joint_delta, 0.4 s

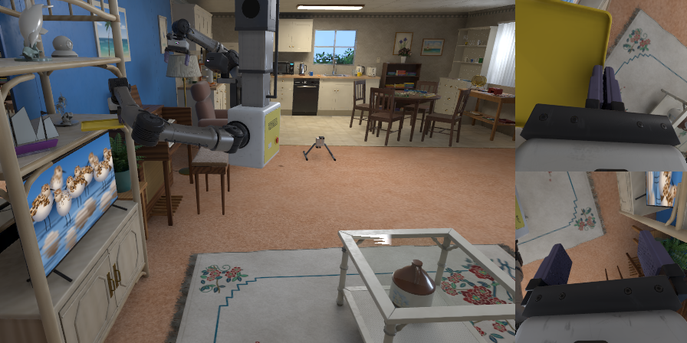R joints 146 13 -102 61 -33 101 -48, 442 -26 1459, 5 30 -95, 96 24 12, 94. L joints 116 60 -90 97 -71 83 -5, 540 316 1218, 33 -33 -88, -70 -71 0, 2. Torso joints 452. Base. Camera -547 1584 1539, 30 -89 -35, -95 -32 1

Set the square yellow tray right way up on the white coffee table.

R500501500502500500501500 L500501500502498500501498 B501498523
